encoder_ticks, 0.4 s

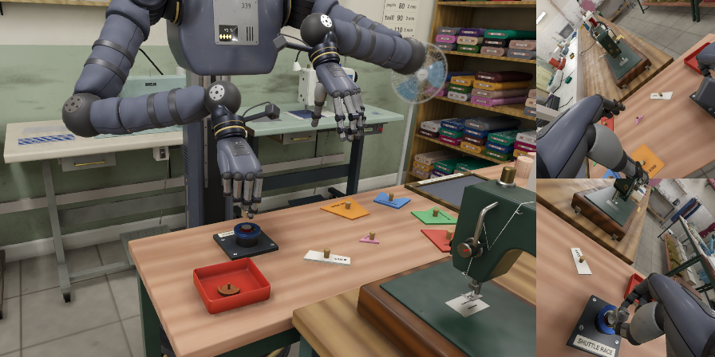R joints 30 32 -50 111 12 -82 56, 522 -137 84, 3 0 -100, 100 -5 3, 11, tips 16 27 125, 16 63 125, 7 44 67, -10 41 59, -22 41 53. L joints 66 34 -75 126 37 -98 81, 466 76 212, 0 0 -100, -100 0 0, 96, tips 15 12 123, 21 -106 124, 4 -106 125, -13 -107 122, -28 -104 102. Torso joints 753. Camera 1187 -439 434, -83 43 -36, 44 90 4
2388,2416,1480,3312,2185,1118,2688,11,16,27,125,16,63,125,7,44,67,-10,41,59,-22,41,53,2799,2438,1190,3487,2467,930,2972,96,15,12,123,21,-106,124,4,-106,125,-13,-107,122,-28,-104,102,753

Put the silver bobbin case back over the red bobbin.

2385,2413,1478,3305,2181,1126,2688,0,17,33,124,16,58,124,7,44,67,-10,42,59,-21,40,54,2799,2438,1189,3487,2467,930,2972,96,15,12,123,21,-106,124,4,-106,125,-13,-107,122,-28,-104,102,753
